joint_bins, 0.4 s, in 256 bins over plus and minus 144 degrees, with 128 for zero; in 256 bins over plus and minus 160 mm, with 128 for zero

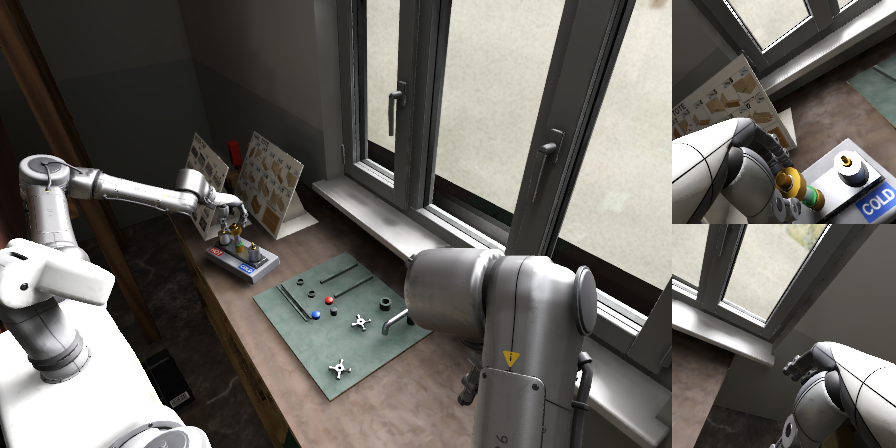R joints 86 109 -46 102 -89 98 -137, 454 -480 1224, 0 1 -100, 88 -48 0, 104, tips 9 -10 133, 25 112 135, 7 113 135, -11 113 131. L joints 101 99 -118 120 63 -41 61, 593 484 932, -3 1 -100, -99 -10 2, 34, tips 14 -24 134, 26 -74 135, 7 -76 135, -11 -46 60. Torso joints 621. Base. Camera 101 -566 1690, 55 61 -57, 71 -70 -5

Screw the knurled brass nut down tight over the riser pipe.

128 128 128 128 128 128 128 255 128 128 128 128 128 128 128 128 128 128 128 128 124 127 128 127 122 131 132 48 128 128 128 127 127 129 128 128 128 128 128 128 128 128 128 128
